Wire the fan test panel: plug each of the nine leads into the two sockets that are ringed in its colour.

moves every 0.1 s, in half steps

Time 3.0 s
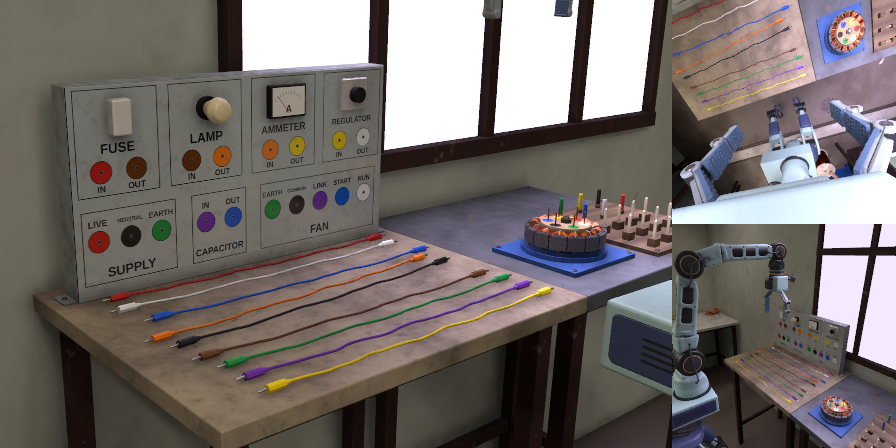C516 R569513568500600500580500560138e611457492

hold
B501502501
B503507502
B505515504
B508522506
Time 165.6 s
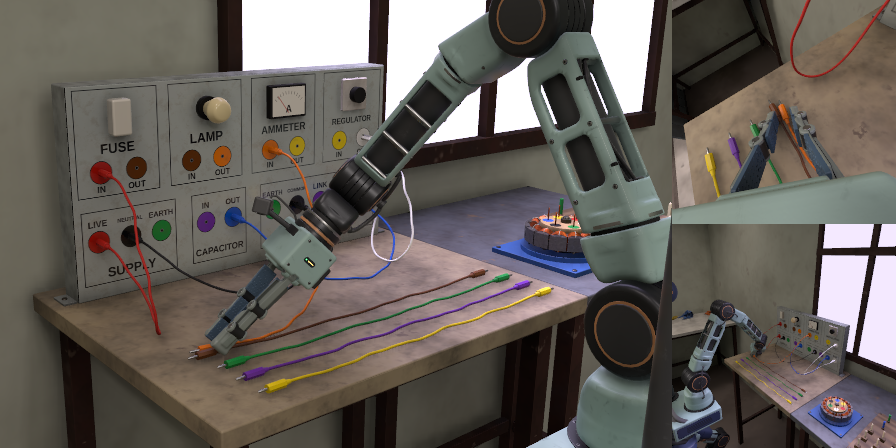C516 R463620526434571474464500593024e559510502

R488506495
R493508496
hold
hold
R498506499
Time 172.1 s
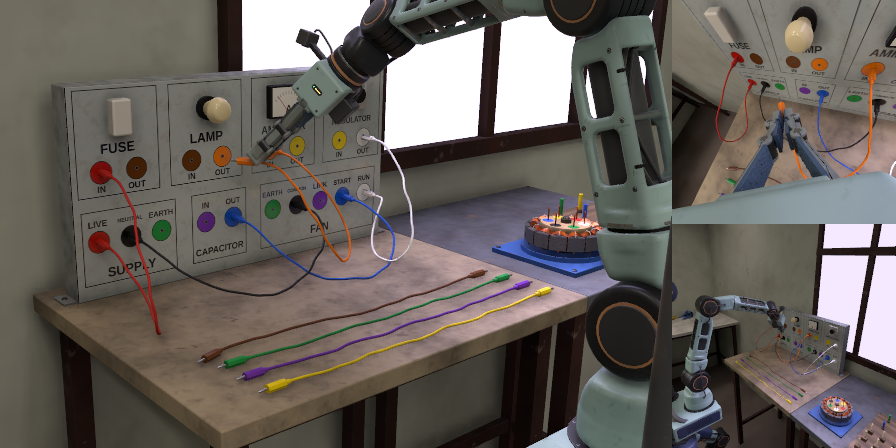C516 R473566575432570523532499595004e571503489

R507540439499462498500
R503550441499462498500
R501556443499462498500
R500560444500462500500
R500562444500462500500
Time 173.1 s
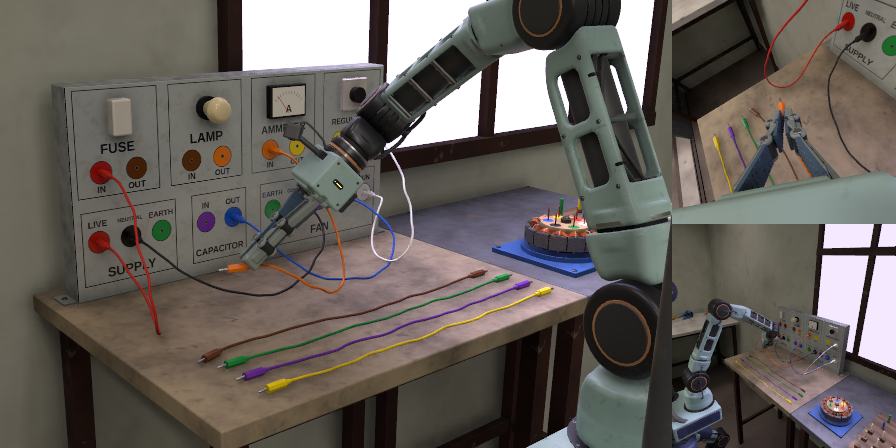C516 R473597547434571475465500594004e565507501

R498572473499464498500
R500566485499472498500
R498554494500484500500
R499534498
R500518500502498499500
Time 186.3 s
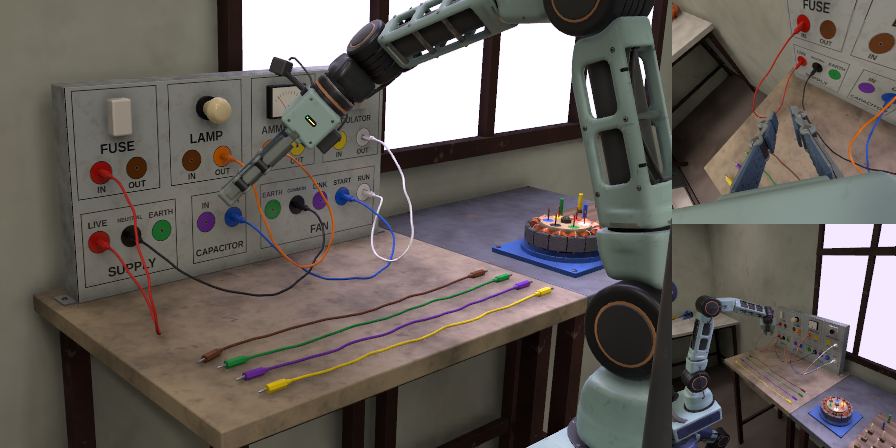C516 R465575552429570496495500600025e571503489

R503532443499462498500
R502536445498462501500
R501542448498462501500
R499546450500462500500
R501548454500462500500
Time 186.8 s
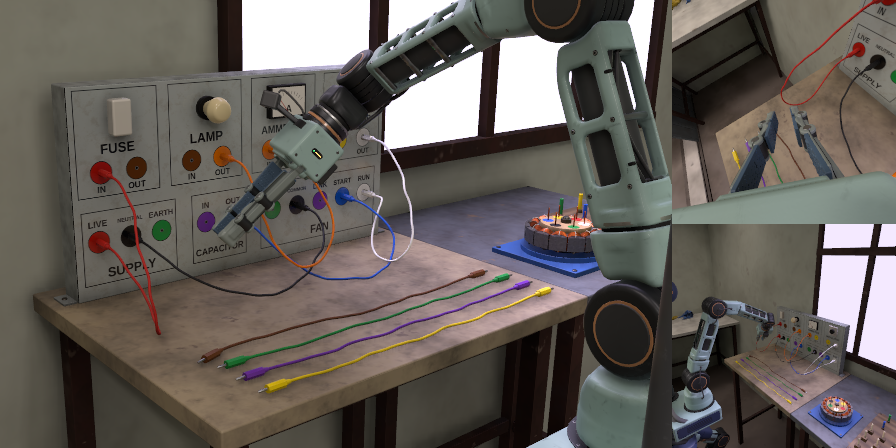C516 R465586537435570472460501592025e567505495

R499550456499462498500
R498552459499462498500
R498552459500464500500e461524531
R496554459500464500500
R492554461500464500500
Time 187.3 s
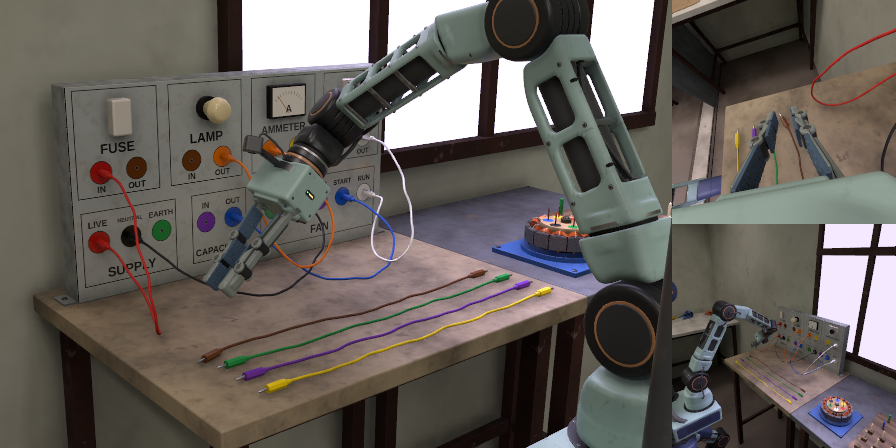C516 R464601526449571451431501573025e558511504

R491548469500468500500
R491542476500474500500
R491528484
R493516492500496500500
hold
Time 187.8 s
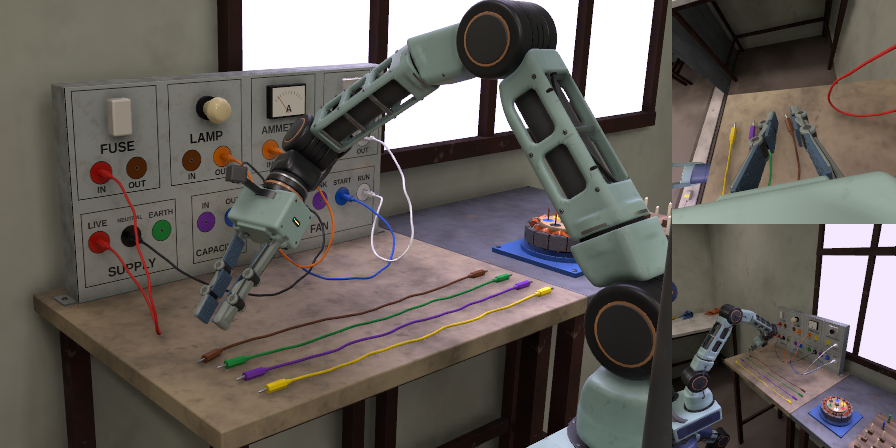C516 R462609521457571443421501561025e551517510

hold
hold
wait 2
R500512500
R501526502
R501538502501500502500
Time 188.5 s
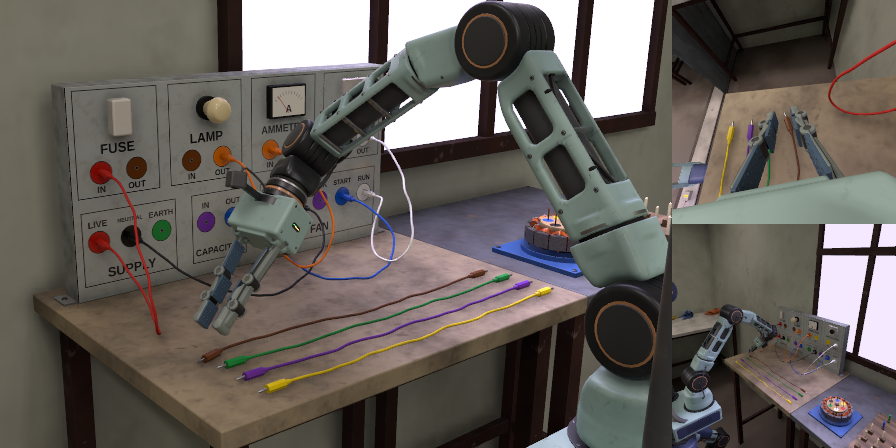C516 R462611521457571443421501561025e550518511

R501542502
R501538502
R501528502502500499500
R500516500
R499508498
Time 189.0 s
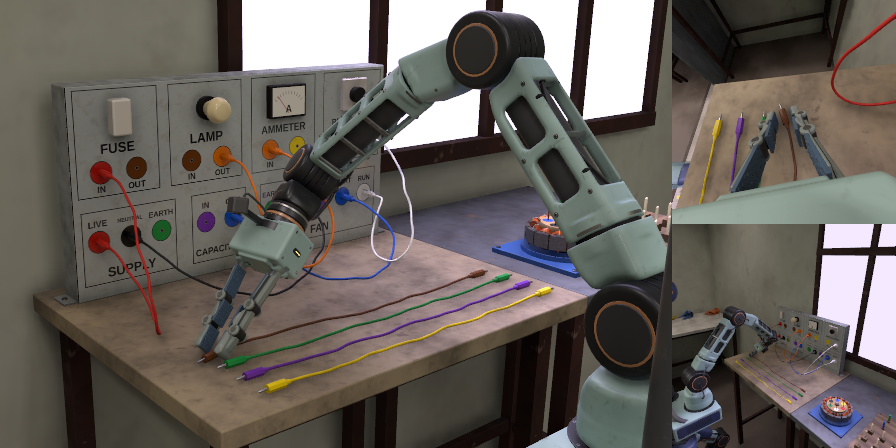C516 R462620521457571444421500561025e548521513

R500504500
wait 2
R500502500500500500490
R500502500500500500490
R500502500500500500490
R498502501500500500481
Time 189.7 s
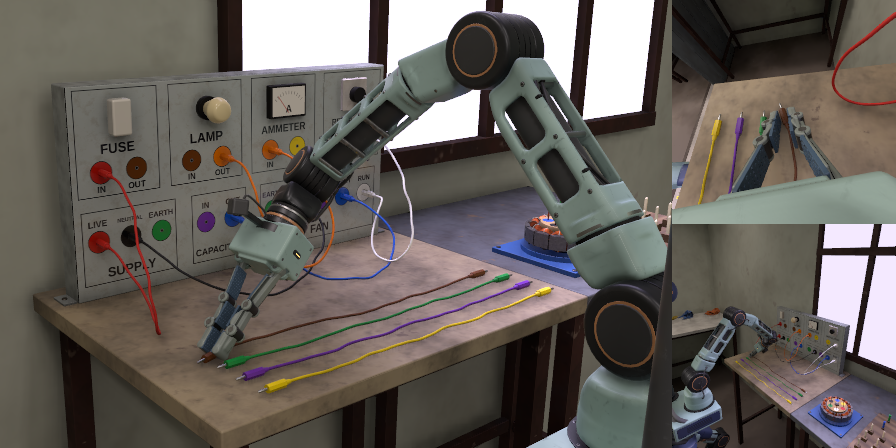C516 R462620521457571444421500561015e548521514

hold
hold
hold
hold
hold
hold
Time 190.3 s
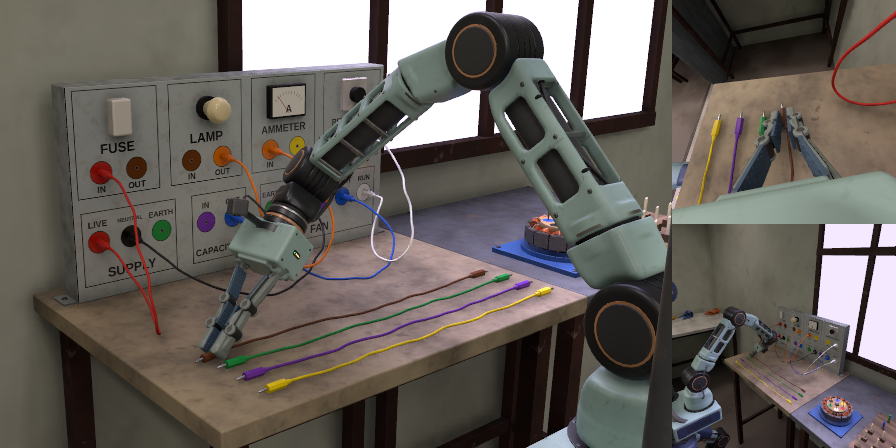C516 R462620521457571444421500561011e548521514

R500496500
R500488500
R500470500500508500500
R501456502500516500500
R500446506500526500500
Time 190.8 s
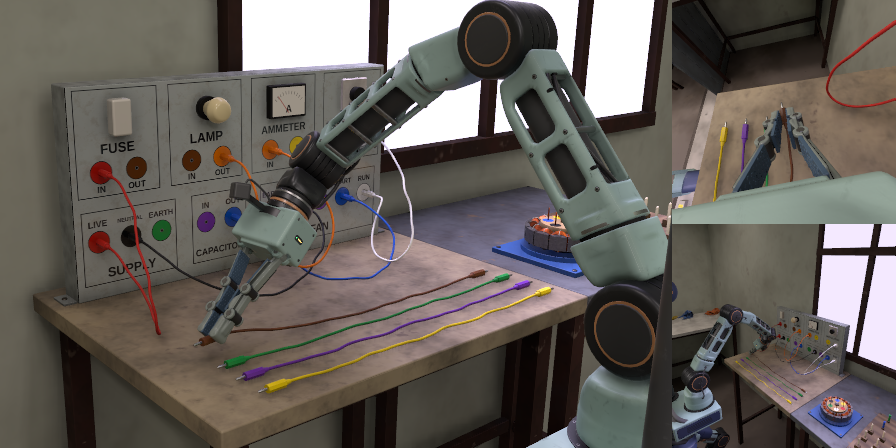C516 R462614521453571447424500565011e551517510

R496446514500534500500
R493444517500536500500
R492444521500536500500
R491446524500536500500
R487446527498536501500
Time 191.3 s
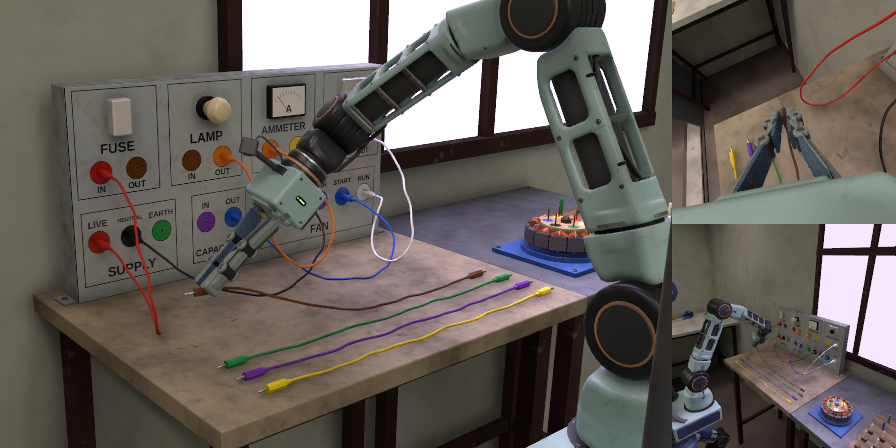C516 R460598527437571467453500588011e561508499

R486446529500538500500
R485446532500538500500
R485448534500538500500
R483450534500536500500
R482452537501536502500
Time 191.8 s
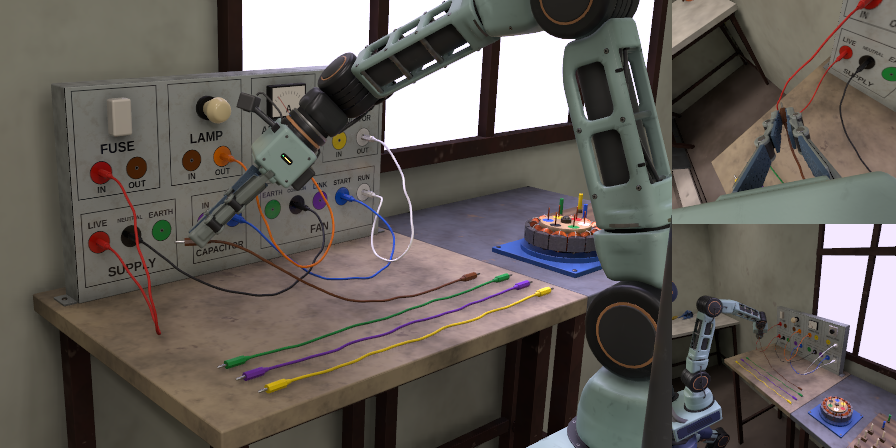C516 R456584536430571490486500599011e567504490

R480456537501536502500
R478458538500538500500
R477462541500538500500
R475464543500538500500
R474468544500538500500
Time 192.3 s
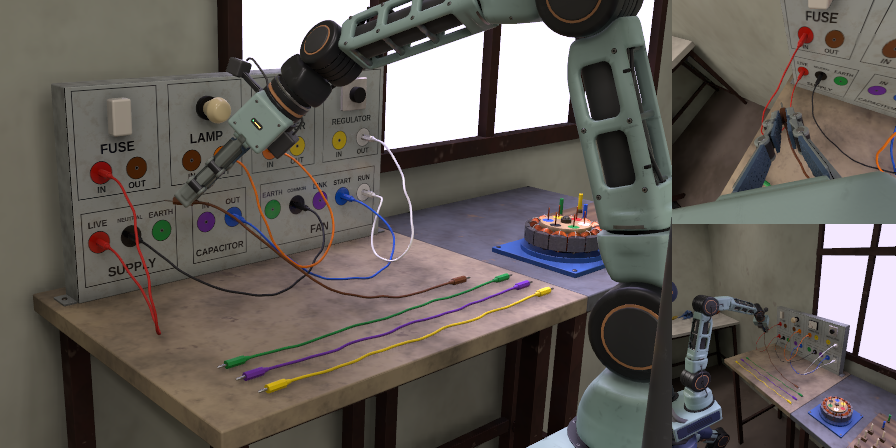C516 R450573548431571515521500598011e567503485

R470470545500538500500
R468474547501538502500
R466480548501536502500
R466484548501536502500e443518486
R465488548500538500500e435524484
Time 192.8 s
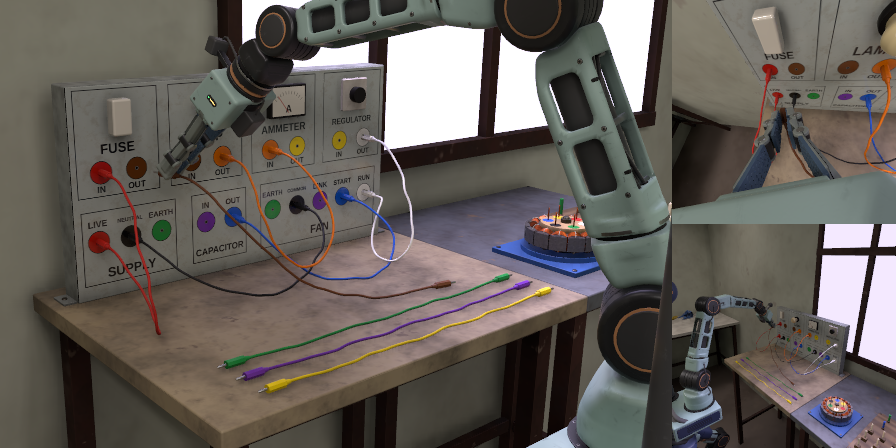C516 R441567561440570538553500585011e556506484

R463492545500538500500
R466502548501540502500
R465510544501536502500
R467518537502526501500
R474520531502514501500
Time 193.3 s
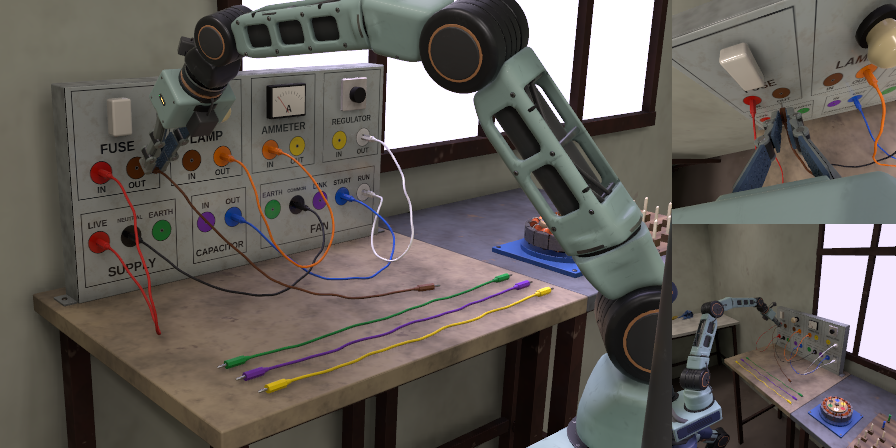C516 R432569572454570554576499565011e537516482

R483516520
R491508511
R497502505
R499502502
hold
hold
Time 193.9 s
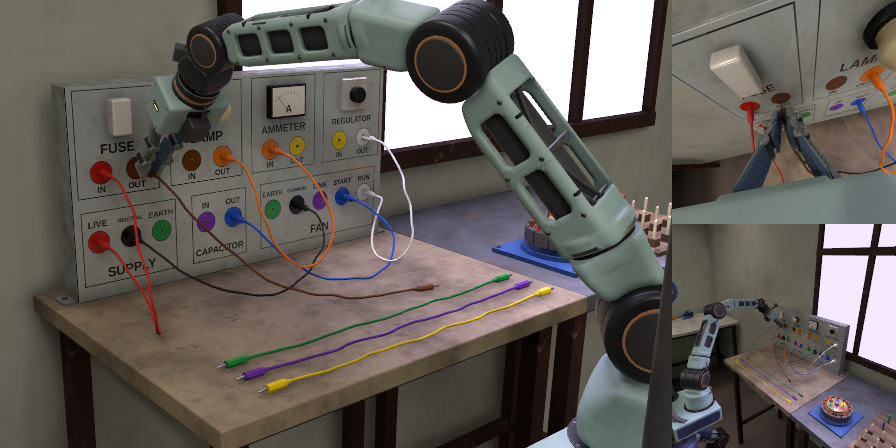C516 R430571574453569555576500565011e534518484

hold
R500498500500502500500
R499498502
R495498506499502498500
R494500508
R494500508
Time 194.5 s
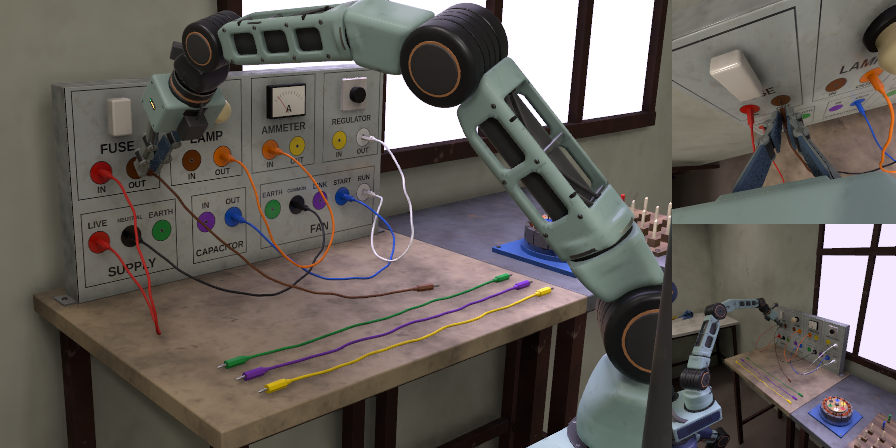C516 R429570575455570555577499564011e532520485

R494500508
R492500509
R492500509
R492500509
R491500511501500502500
